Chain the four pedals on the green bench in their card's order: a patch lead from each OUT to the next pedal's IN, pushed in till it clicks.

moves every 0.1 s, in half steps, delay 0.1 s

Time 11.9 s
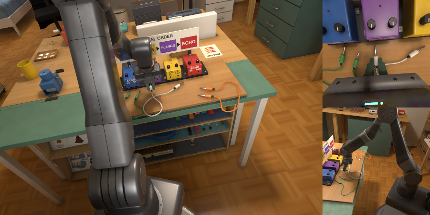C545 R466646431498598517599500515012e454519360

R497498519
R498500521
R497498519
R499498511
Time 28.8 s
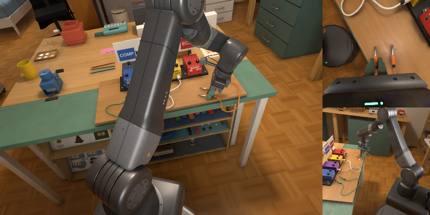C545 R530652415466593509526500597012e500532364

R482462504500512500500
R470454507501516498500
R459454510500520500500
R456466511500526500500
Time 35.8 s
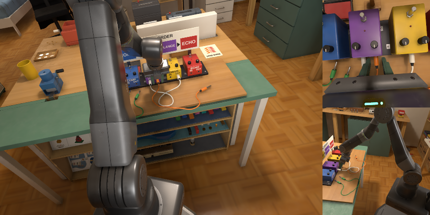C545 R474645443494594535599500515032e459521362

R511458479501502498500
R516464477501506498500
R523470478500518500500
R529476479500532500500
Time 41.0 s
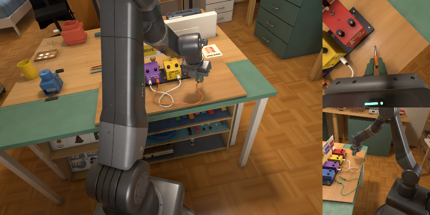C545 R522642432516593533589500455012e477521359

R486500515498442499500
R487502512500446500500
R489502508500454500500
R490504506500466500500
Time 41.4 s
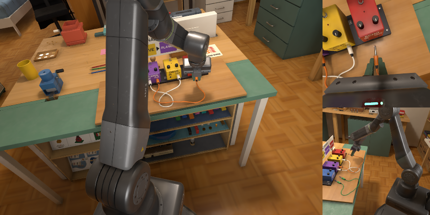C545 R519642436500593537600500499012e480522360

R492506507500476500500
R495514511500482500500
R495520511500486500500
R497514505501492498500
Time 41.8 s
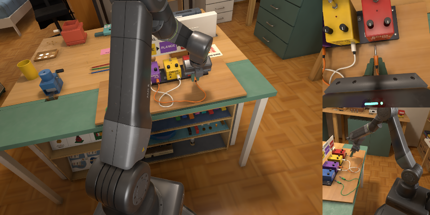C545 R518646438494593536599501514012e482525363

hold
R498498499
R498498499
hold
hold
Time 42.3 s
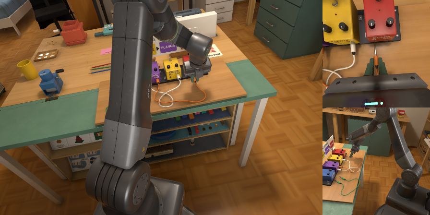C545 R518646438495593536599500515012e482525364

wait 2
R497498510
R495498522
R494498529
R494498529
R494498530
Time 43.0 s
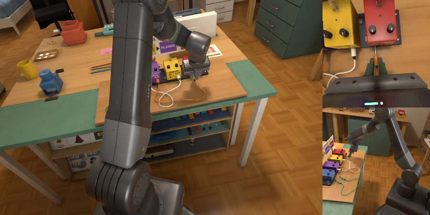C545 R517646443495593536599500515012e482527367

R495498531
R494498533
R494498533
R496498525
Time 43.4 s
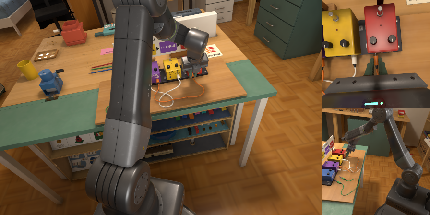C545 R516646449495593535599500515012e481530370

hold
hold
R500496504
R499496497
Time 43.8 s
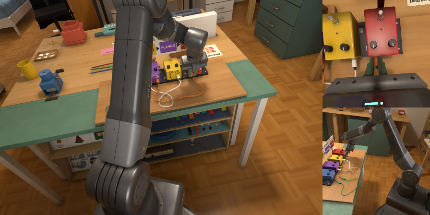C545 R516646450495594535599500515012e481530370

R500496496
hold
hold
R499496497502500501520
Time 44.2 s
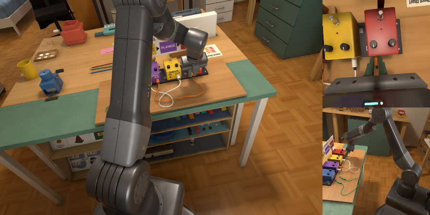C545 R516646450495593536599500515012e481529370

hold
R499496497500500500500
hold
hold
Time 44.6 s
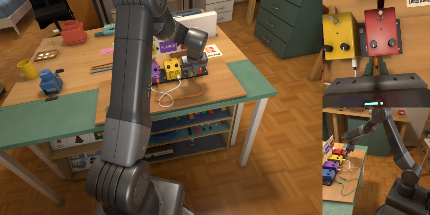C545 R516646449495593536599500515032e481529369

hold
hold
hold
R497484492
R495466484
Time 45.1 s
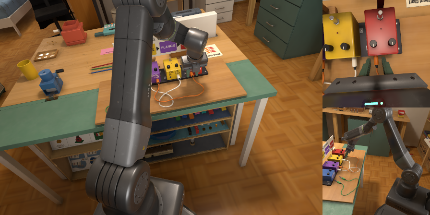C545 R516645449495593536599500515032e481528368

R481456475500504500500
R460458468500508500500
R432466465500512500500
R414478465500516500500
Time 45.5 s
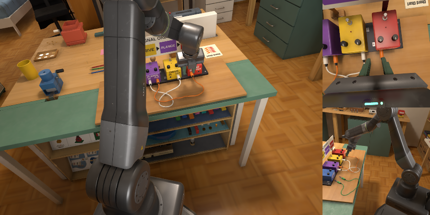C545 R507636442497593537600500509032e474521360

R405486465498518499500
R404490464497518501500
R403494462499518502500
R405498463500520500500
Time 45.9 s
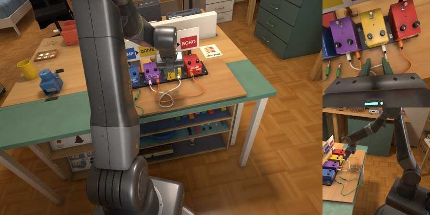C545 R486634435502593536600500495032e462514351

R405500463500520500500
R405504463499518502500
R405508463499518502500
R406510464499518502500
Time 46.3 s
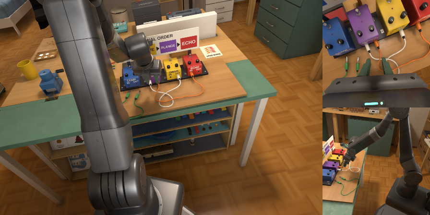C545 R465635427507594535598499481032e452512345

R414510465499516502500
R428510470500514500500
R448510478500510500500
R464506486499508502500
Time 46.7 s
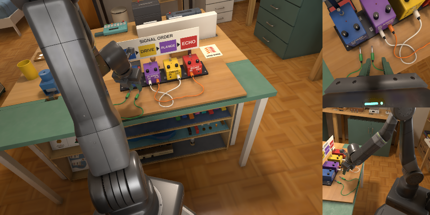C545 R449637420511594534596499471032e445511343

R483502494
hold
R501500498
hold
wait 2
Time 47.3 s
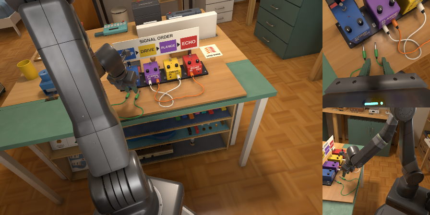C545 R447638420511594533595500469032e444512343

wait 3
R504518506
R504536513
R506548519
R507550517502498501500
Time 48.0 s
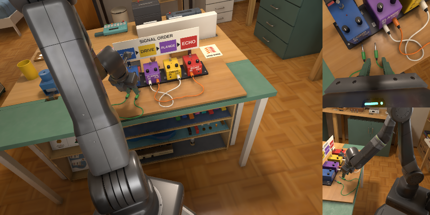C545 R447643422511594533595500469032e443515350

R506542514
R504530509
R503516504
R500502500500500500500
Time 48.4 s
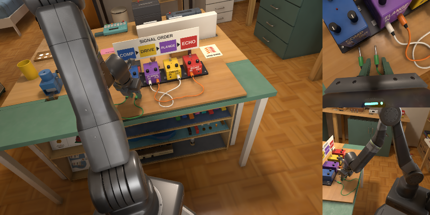C545 R448652425510594534596500470032e442519358

R501498498
R501498498500500500468
hold
hold
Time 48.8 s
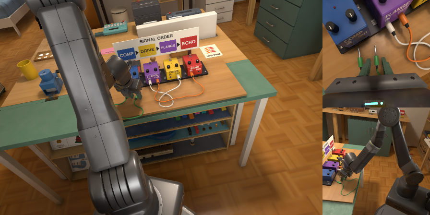C545 R448652425510594533595500470032e442519358

hold
hold
hold
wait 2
R500482496
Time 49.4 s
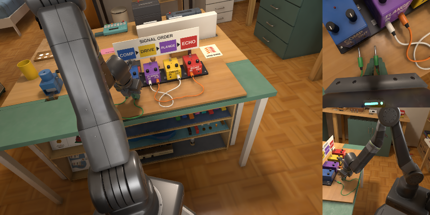C545 R448652425510594533595500470012e442519358

R502462492500498500500
R504438488
R508424484500496500500
R521430481500492500500
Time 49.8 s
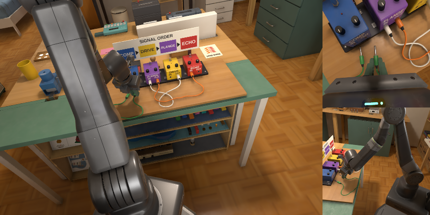C545 R449642423510594534596500472012e445513346

R540448480500490500500
R562474480500484500500
R582498481500480500500
R593512494500478500500
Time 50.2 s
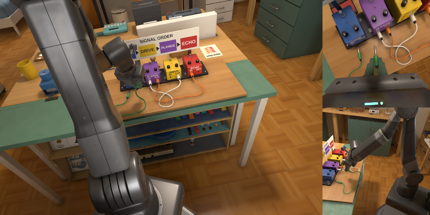C545 R459633419506594535598501482012e452509338

R597518509499476497500
R594522528499474497500
R585524541501476498500
R569522544501478498500
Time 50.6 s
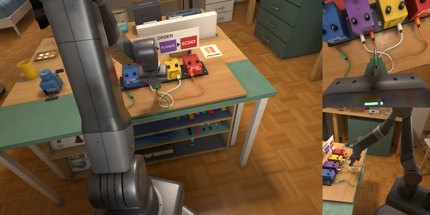C545 R480638423500594535600501500012e461513347

R553518541501482498500
R538518531500486500500
R524518523500490500500
R513520518501494498500
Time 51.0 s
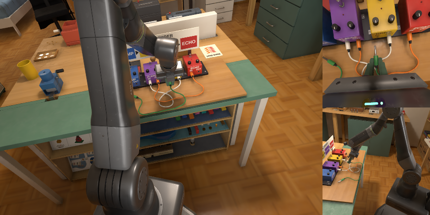C545 R491642431495594535599501512012e467518356

R506522514501496498500
R503514508
hold
hold
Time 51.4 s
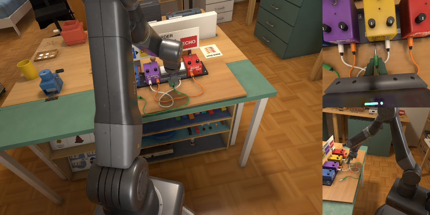C545 R492646434495594535599500515012e468520360

hold
hold
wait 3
R496498512500498500500
R494498524
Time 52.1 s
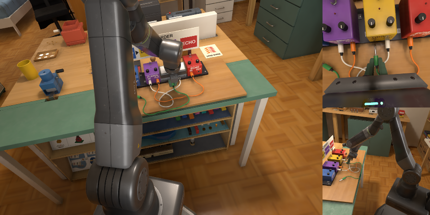C545 R492646435495594535599500515012e468520361

R496498529
R496498529
R494498530
R493498532
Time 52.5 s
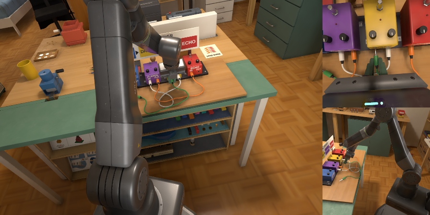C545 R491646442495594534599500515012e468523364

R494496533
R494498533
R496498525
R496496516
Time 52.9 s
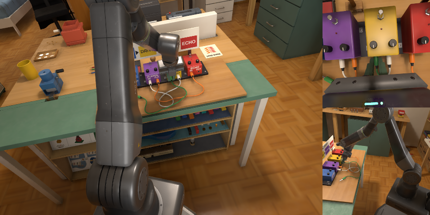C545 R490646446495594533599500515012e467525367

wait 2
R499496506
R499498497
hold
R499496497
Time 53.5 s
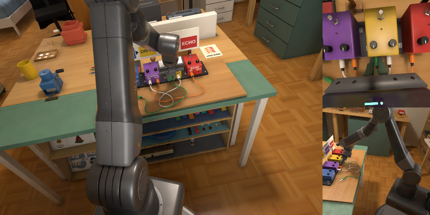C545 R490646446495594534599500515012e467524366

hold
hold
R499496497502500501520
hold
hold
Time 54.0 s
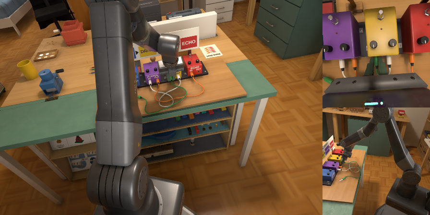C545 R490646446495594535599500515012e468524366

hold
R499498497
hold
hold
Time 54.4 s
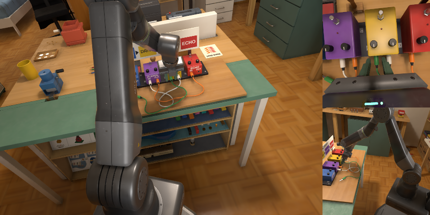C545 R490646445495594535599500515032e468524366

hold
R500480491
R500464482
R496460473500498500500
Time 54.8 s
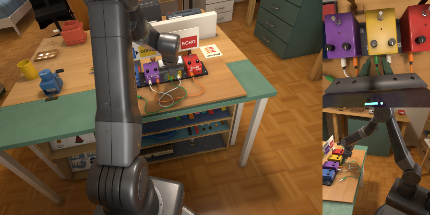C545 R490642444495594535599500515032e467521363

R491462469500494500500
R484466461500480500500
R476470450498466499500
R466474438498456499500
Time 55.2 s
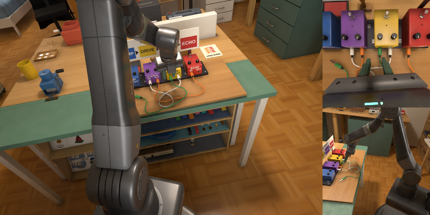C545 R487635435490594534595499530032e466516353

R458476432500454500500
R453482438499456502500
R446488448497460501500
R431500463500456500500
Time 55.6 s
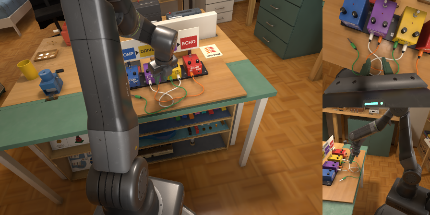C545 R477631422480594528580500560032e464511343

R421510475500450500500
R420522495498448499500
R427528512498452499500
R446524517499464502500
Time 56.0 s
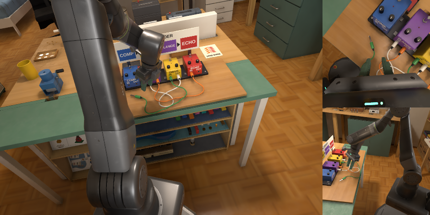C545 R460636420472594518552500585032e459513348

R467516512501476503500
R484508505
R495500502500498500500
R501498498
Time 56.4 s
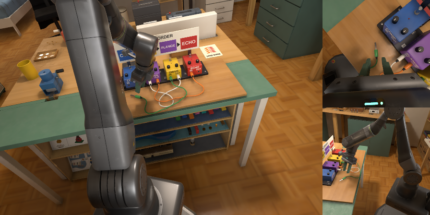C545 R455638422469594515543500590032e458514352

hold
hold
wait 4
R495518502
R487536504
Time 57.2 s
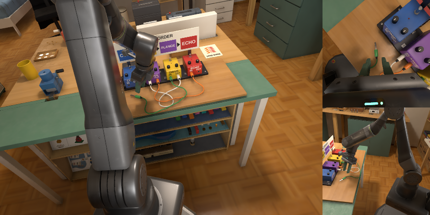C545 R455638422469594515543500590032e458515353

R483548507
R483550507
R486542506
R489528503
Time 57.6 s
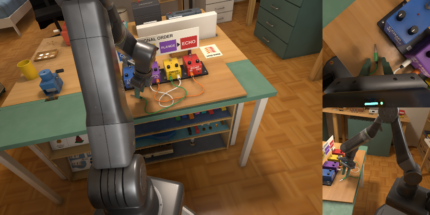C545 R451649424469594514543500590032e456520361

R495514502
hold
hold
R499498497500500500468
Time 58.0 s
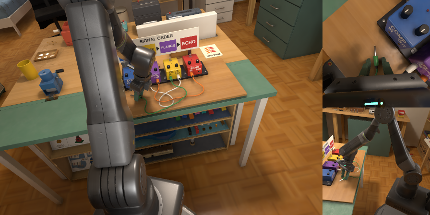C545 R450652425469594515543500590032e456521363

hold
hold
hold
hold
hold
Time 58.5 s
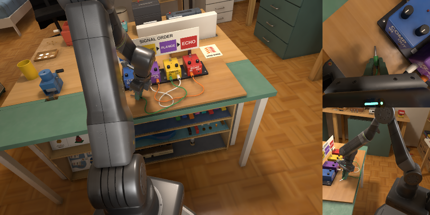C545 R450652425469594515543500590012e455521363

R501498498
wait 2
R502480496500504500500
R501458494500510500500
R500442491502514501500
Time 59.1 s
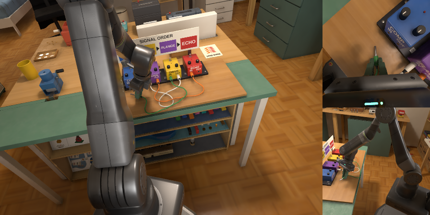C545 R450648424470594516546500589012e455519359

R500438491500518500500
R501450489500522500500
R499468488500530500500
R499484493500542500500
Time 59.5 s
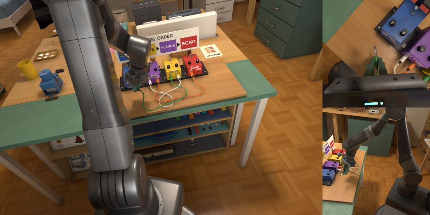C545 R450637422473594521561500579012e455513348

R498496499500550500500
R496504512500556500500
R497510519500560500500
R498516517500556500500
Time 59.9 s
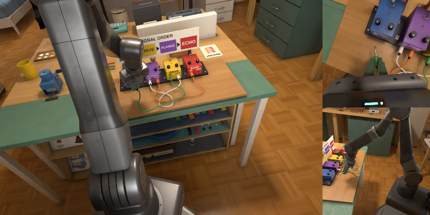C545 R450638424484594530588500547012e451512346

R500522509502548501500
R502520505502536501500
R503518504500524500500
R501520507500516500500
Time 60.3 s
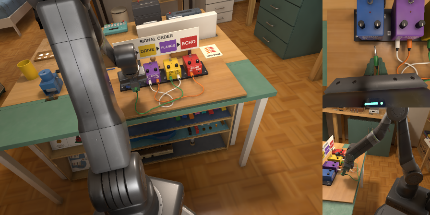C545 R450642426493594534598500521012e448514350

R500524509500512500500
R499516506
R500504500
hold
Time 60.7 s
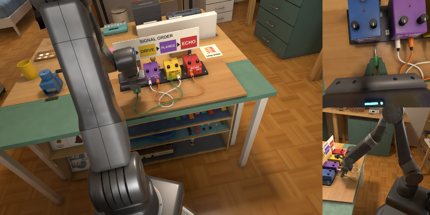C545 R450646428495594534599500516012e447516354

hold
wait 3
R499498511500502500500
R499498524
R496500529
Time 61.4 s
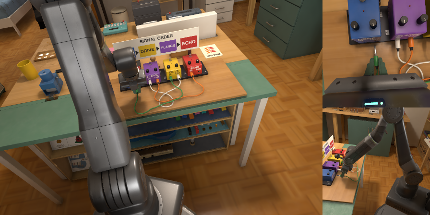C545 R450646429495594534599500515012e447517355

R496500529
R495498531
R496498534
R496496534
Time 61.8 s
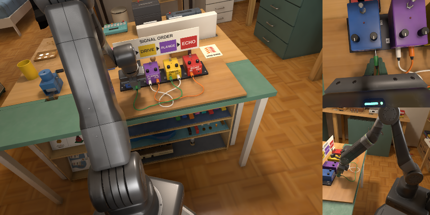C545 R449646436495594533599500515012e446519359

R496498534
R496498525
R498496517
hold
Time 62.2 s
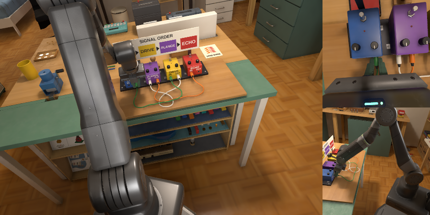C545 R448646439495595531599500515012e446521361

hold
R499498506
R501498498
R502498496
hold
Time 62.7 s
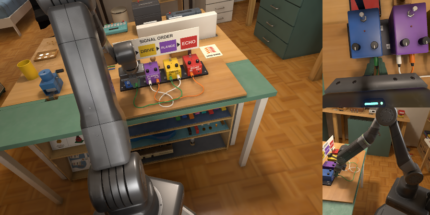C545 R448646439495594533599500515012e446520360

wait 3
R502496496
hold
hold
R503496495500502500520
hold
hold
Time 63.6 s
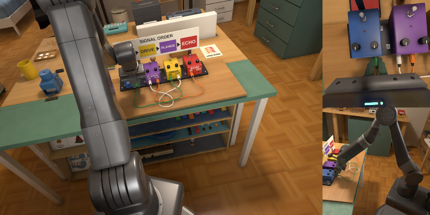C545 R448646439495594534599500515012e446520360

hold
R501498498
hold
hold
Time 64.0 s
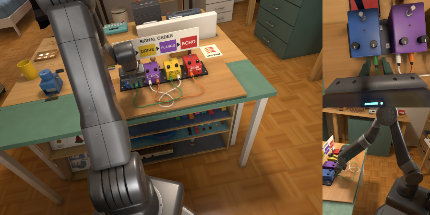C545 R448646439495594534599500514032e446520360

hold
R501498498
hold
R500498500
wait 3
R502484492
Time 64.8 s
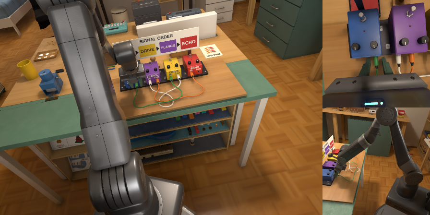C545 R448646439495594534599500514032e446520360

R503468486
R503448477
R504434471
R507426456
